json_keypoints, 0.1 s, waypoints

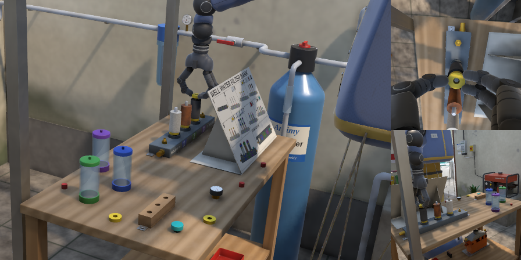R 802 -539 144, 1 0 -100, -100 -1 -1, 26, tips 0 -26 159, 15 23 160, -15 23 159. Base. Camera -21 1427 798, 36 -87 -35, -91 -41 8
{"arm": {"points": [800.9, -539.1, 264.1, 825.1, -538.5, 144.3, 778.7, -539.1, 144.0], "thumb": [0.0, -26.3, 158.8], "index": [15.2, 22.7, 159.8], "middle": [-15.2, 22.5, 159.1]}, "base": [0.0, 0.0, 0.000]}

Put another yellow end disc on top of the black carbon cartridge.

{"arm": {"points": [800.5, -538.6, 260.0, 817.6, -538.1, 140.1, 785.2, -538.5, 139.8], "thumb": [0.0, -23.1, 156.9], "index": [15.2, 21.0, 159.0], "middle": [-15.2, 18.7, 157.0]}}
